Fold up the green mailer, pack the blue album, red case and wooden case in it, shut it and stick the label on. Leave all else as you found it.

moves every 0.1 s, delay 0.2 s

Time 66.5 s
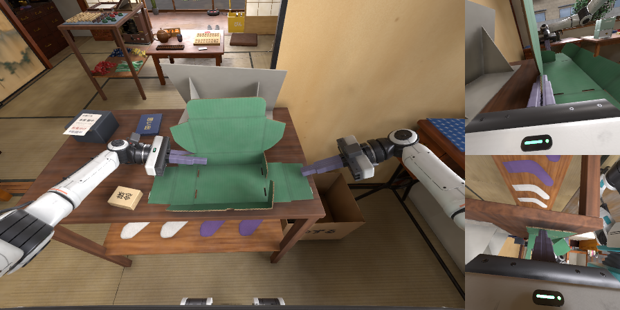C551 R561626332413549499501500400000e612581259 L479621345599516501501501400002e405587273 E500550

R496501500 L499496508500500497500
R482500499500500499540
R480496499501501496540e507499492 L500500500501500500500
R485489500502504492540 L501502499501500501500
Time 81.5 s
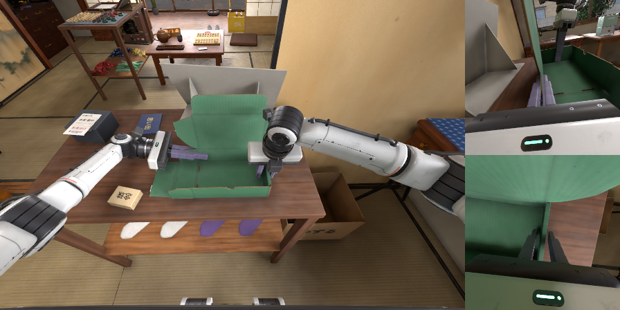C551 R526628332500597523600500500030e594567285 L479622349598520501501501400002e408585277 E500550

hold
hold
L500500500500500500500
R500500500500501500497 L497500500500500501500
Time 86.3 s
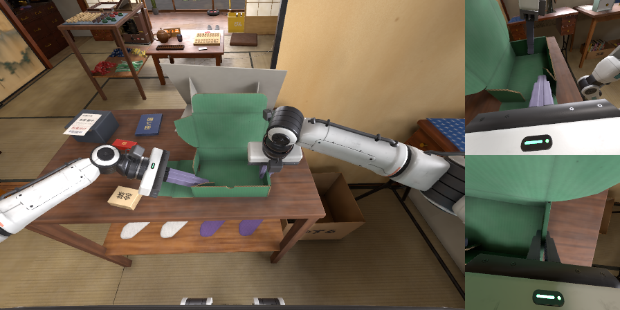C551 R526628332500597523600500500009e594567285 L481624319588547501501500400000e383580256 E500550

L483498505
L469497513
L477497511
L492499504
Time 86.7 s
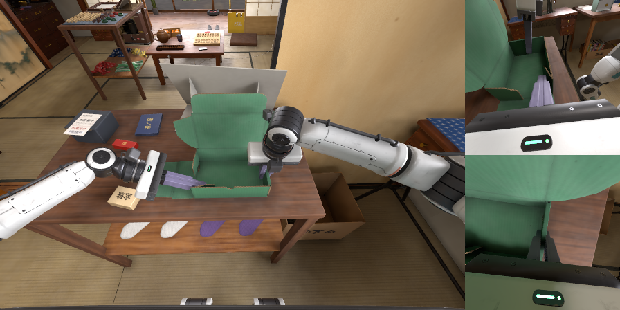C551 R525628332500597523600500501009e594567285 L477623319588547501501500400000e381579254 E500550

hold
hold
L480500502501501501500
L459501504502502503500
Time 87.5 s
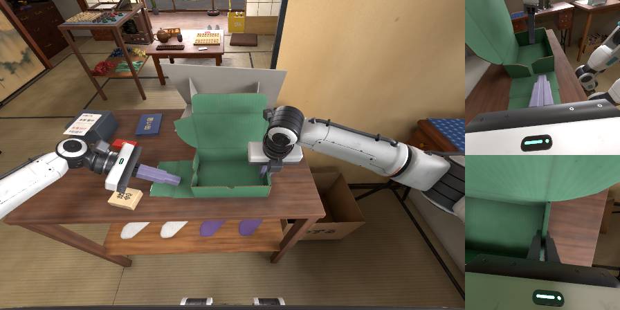C551 R526628332500597522600500500009e594567285 L456623324587550499498503400000e378575253 E500550

R501500500499500506500 L455508513503504505500e503493514
R501500500499500507500 L458510509503504505500e503493514
R501500500500500506500 L474506505
R500500500500500504500 L494502502
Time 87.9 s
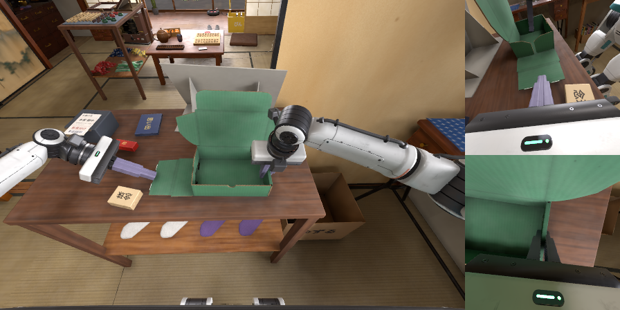C551 R526627332492597522600508501009e598568282 L434626330583556496491507401000e379571259 E500550

R500500500500500502500 L510501501
L520500500501501501500
R500500500500500499500 L519495500504505505500
R500500500500500498500 L513489500507510508500
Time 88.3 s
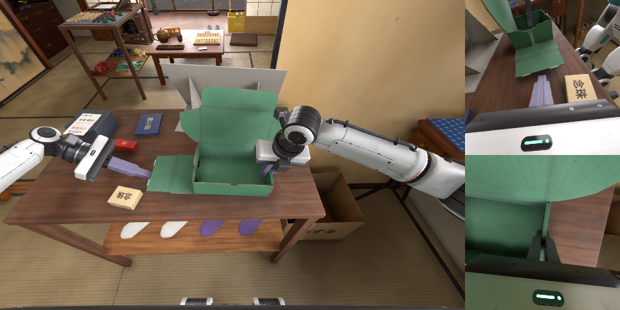C551 R526627332488597522599512501009e600568281 L435627331582557496490508401000e379572260 E500550

R499500500500500497500 L508483500508512509500
R499500500500500497500 L506481500509512509500
R499500500500500496500 L507483501509512509500
R499500500500500495500 L509485500509513509540
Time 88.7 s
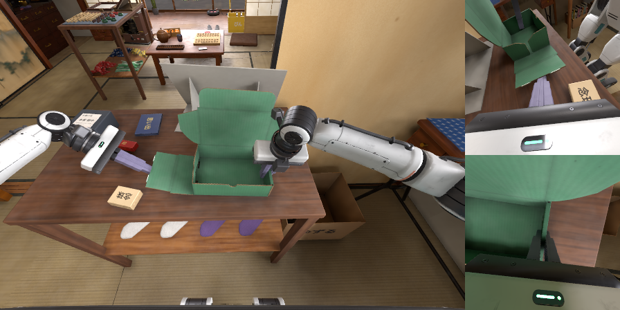C551 R526628332492597522600508501009e598568282 L440621331574566491474516405000e379569262 E500550

R499500500500500495500 L513485500509513509540
R500500500500500496500 L516485500509512509540
L518483500508512509540
R499500499500500499500 L519482501508512509540
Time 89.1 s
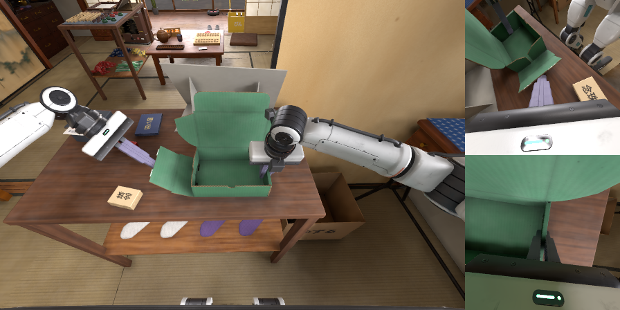C551 R526628332499597522600501501009e595568284 L444614331562578488454524415008e380565266 E500550

L518484501509512509531
L515488501509512509500
R500500500 L513492500509512509500
L512495500509512509500
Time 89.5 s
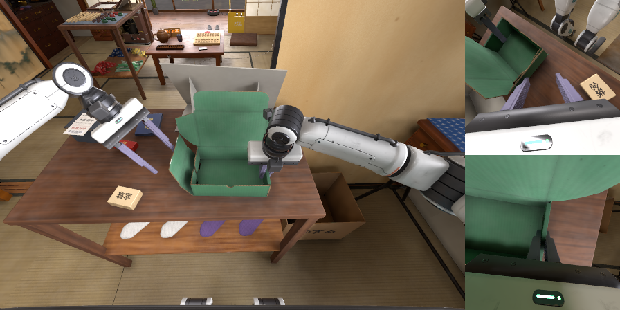C551 R526628332500598522600500500009e594568285 L452607331548587489435527428070e383562272 E500550

L511497500509513509500
L512498500509513509500
L517501500508512509500
L522505500508512508500e515496514
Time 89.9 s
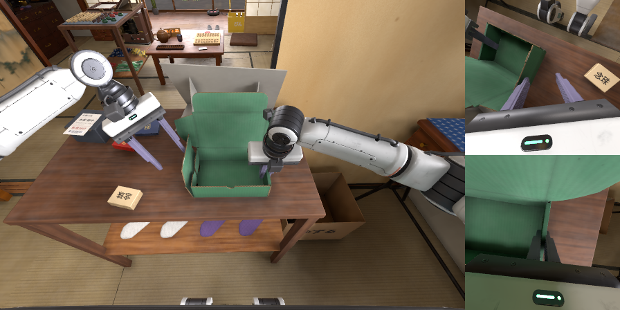C551 R526628332500597522600500501009e594568285 L457605331533594494420525446070e388559278 E500550

L522509500509513509500
L520512499509513509500
L518516498508512509500
L515519499508512509500
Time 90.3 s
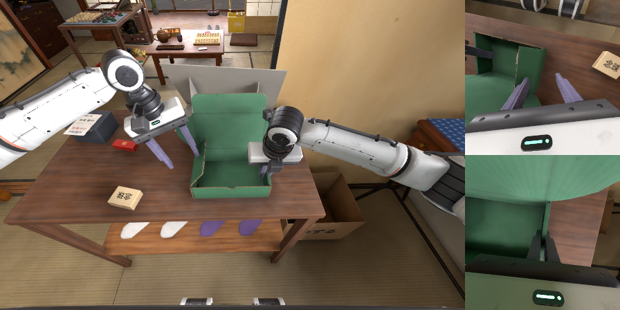C551 R526628331500597522600500501009e594568285 L467608331518598504407518468070e396558285 E500550

L510520499508513509500
L505520499508513509500
L499519498508513509500
L495517498508512509470
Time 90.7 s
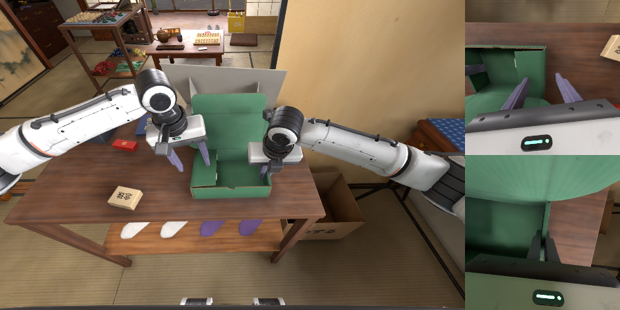C551 R526628331500597522600500501009e594568285 L471615331507599514402509485070e400559287 E500550

L496518499505507508500
L499521499501502506460
L500519500499500507460
L498515500499500508460
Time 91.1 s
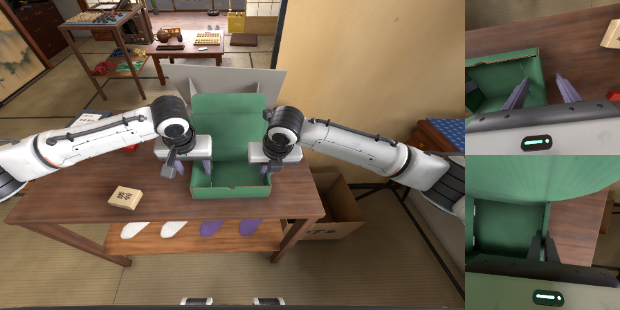C551 R526628332500597522600500501009e594568285 L471622331498597523400498499068e402561288 E500550

L496509500500499506471
hold
L494509500500500503500
L495509500500500501500
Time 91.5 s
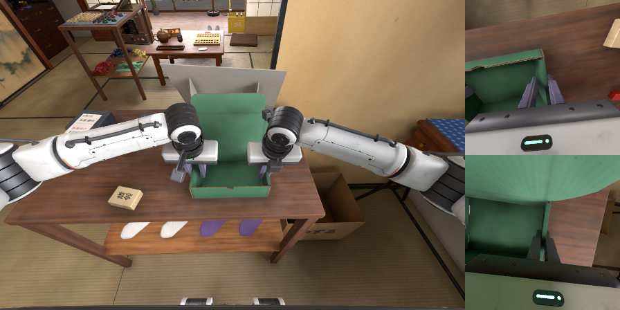C551 R525628332500597522600500501009e594568285 L472625331494597523400494499024e406563290 E500550

L496509499500500499500
L498509499500500497500
hold
hold
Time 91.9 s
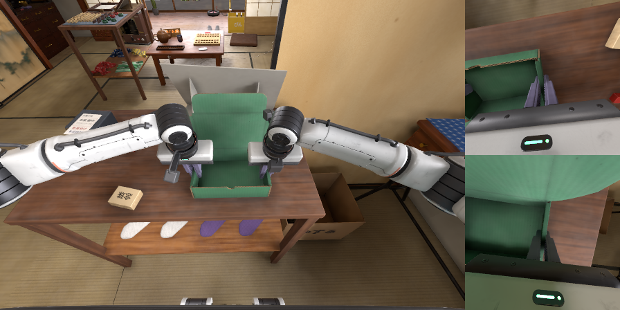C551 R526628332500597522600500501009e594568285 L471626331499597523400499499009e402563287 E500550

L500507499499500501497
hold
hold
hold
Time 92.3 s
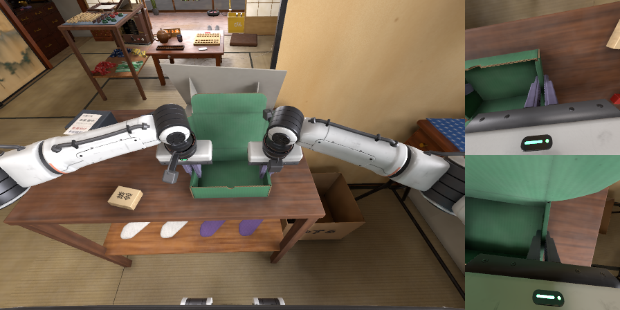C551 R526628332500597522600500501009e594568285 L471626331500597523400500499009e402564287 E500550

L499507499
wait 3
L499511499
L499515499
L499519499
L499522499
L499521498498500500504
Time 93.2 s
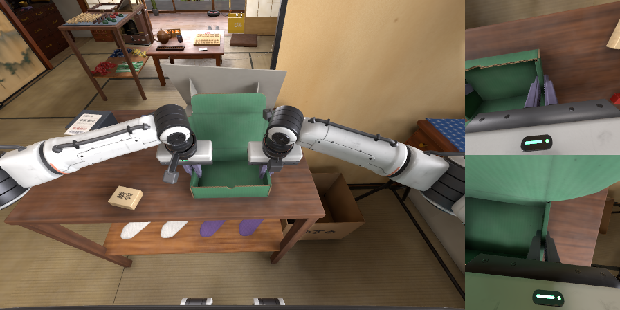C551 R526628332500597522600500501009e593568286 L471626332500597524400500499009e402564287 E500550

L499518498
L499512498
L499507498
L499506498
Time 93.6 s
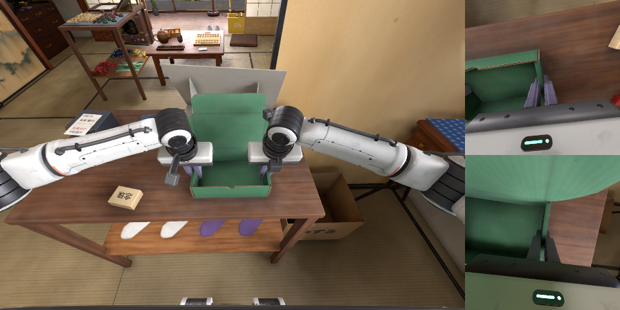C551 R526628332500597522600500501009e594568286 L471627332499597524400500499009e402565287 E500550

hold
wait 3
L500500500500500500500
hold
hold
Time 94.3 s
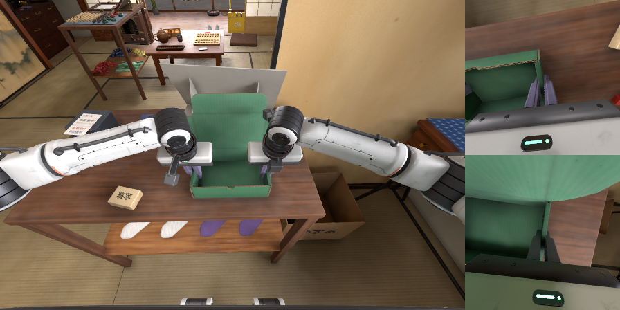C551 R526628332500597522600500501009e594568285 L471627332500597524400500499009e402565286 E500550

hold
L500500500500500500515
hold
hold
hold
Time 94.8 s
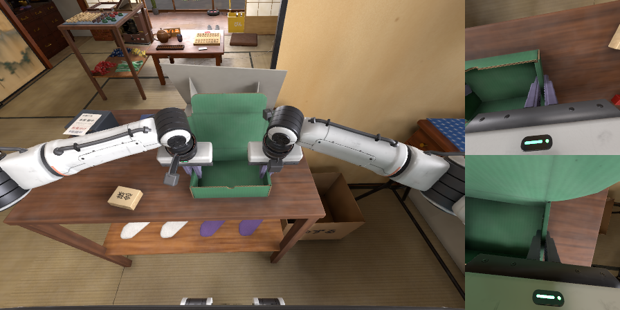C551 R526628332500597522600500501009e594568285 L471627331500597524400500499009e402565286 E500550

R500501500500500500500
L500487499498500500500
L500468499
L501461499
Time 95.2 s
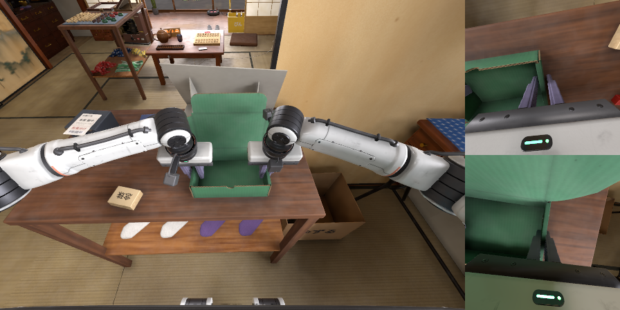C551 R526628332500597522600500501009e594568285 L471627331500597524400500499024e402565286 E500550

L504465499
L509479500
L512496501
R500500500 L510509501
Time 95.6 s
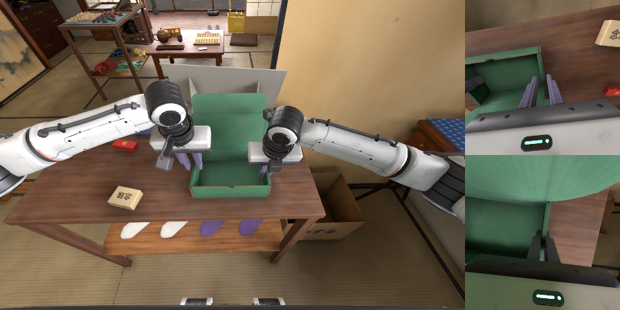C551 R526628332500597522600500501009e594568285 L472613331500597523400500499024e402559289 E500550

L504515500
L500514500
L499512499
L499506499
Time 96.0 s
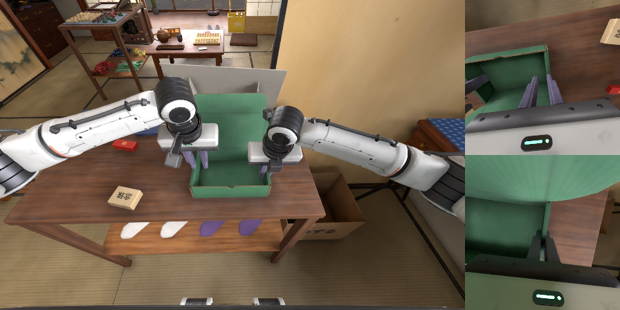C551 R526628332500597522600500501009e594568285 L475613331500597523400500499024e406560290 E500550

L499496499499500500536
L498488499500495497500e495493500
L497482499501489493500
L496479499501485492500
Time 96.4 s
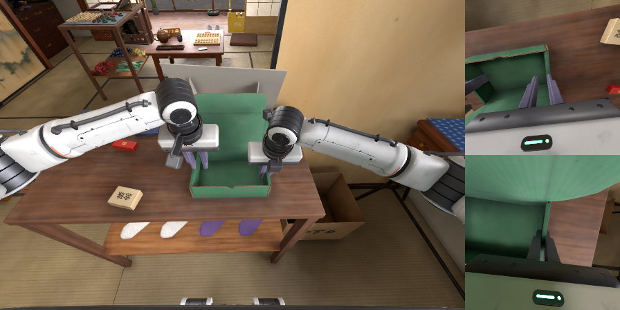C551 R525628332500597522600500501009e594568285 L475612331499597523400500498024e405558290 E500550

L494476500502484492500
L492473500501484492500
L489472502500484492500
L489473504500484492500
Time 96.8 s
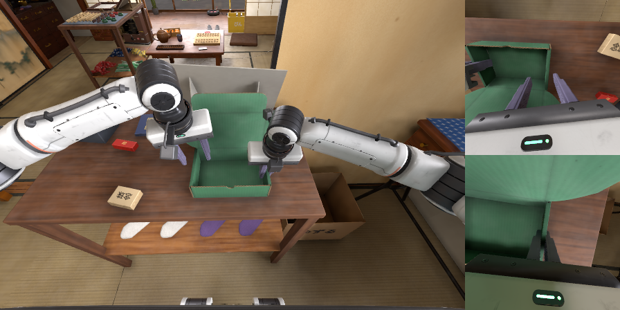C551 R525628332500597522600500501009e594568285 L474604331505597525403510479060e402557289 E500550

L489475506499484491500
L488478508498485491500
L487481510497485491500
L487484512496485491500
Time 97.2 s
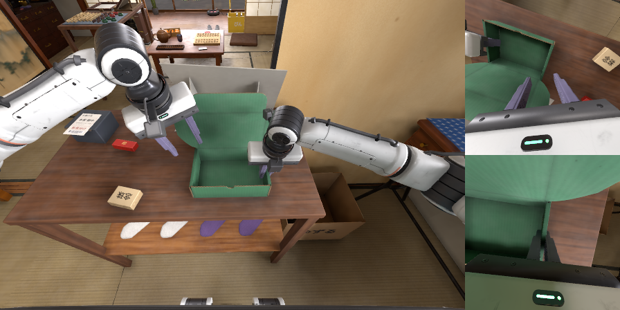C551 R526628332500597522600500501009e594568285 L469592332511596527413522456060e397554287 E500550

L489487514496486491500
L489490516495486491500
L489493517494487490500
L490497519494487490500
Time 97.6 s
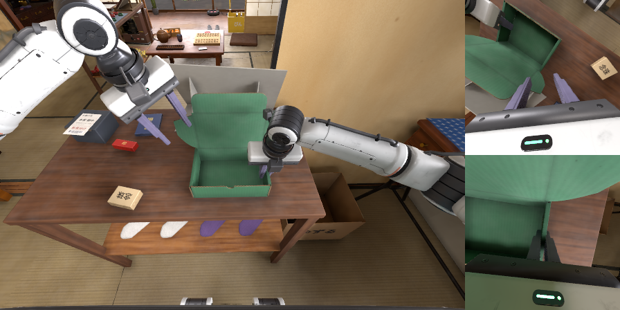C551 R526628332500597522600500501009e594568285 L463584337519595525429530436060e393553285 E500550

L491500520493487490500
L492502520493488490500
L493504520493488489500
L493507520492488489500
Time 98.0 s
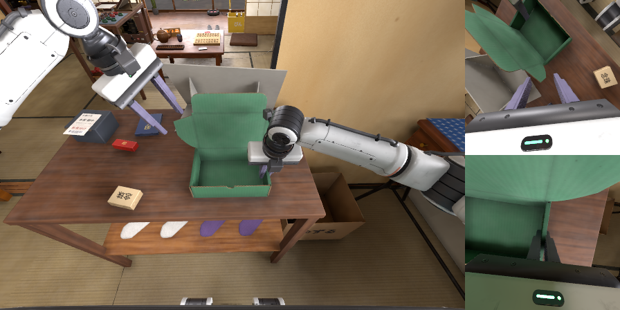C551 R526628332500597522600500501009e594568285 L459582346529594519449532420060e393553284 E500550

L494509521492489489500
L496512521492490489500
L498513520491490489500
L499514519491490489500
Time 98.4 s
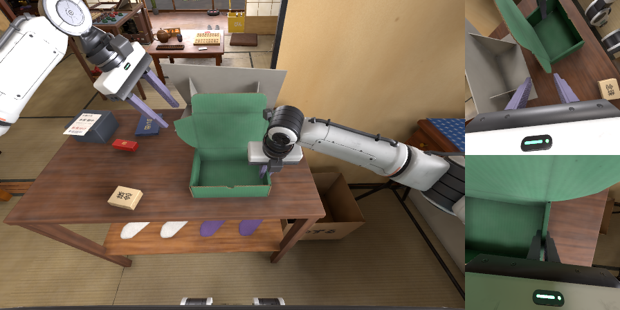C551 R526628332500597522600500501009e594568285 L456585355541590514469528409060e395555285 E500550

L501516518491490489500
L501512512494493492500
L500505505
hold
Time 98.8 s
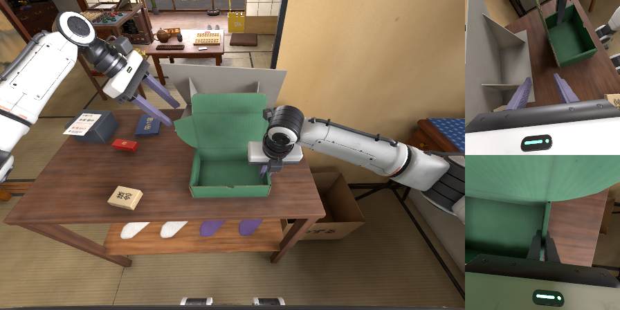C551 R526628332500597522600500501009e594568285 L456591363555583508487518402060e400557288 E500550

hold
L503508505495497495500
L508516508490494490500
L517517501489493488500
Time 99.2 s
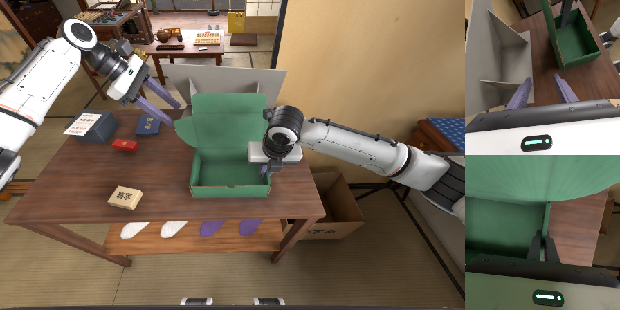C551 R526628332500597522600500501009e594568285 L456593364557582508490516402060e401558288 E500550

L521513491491495488500e502514496
L512507481494497493500
L500502475
L496500472
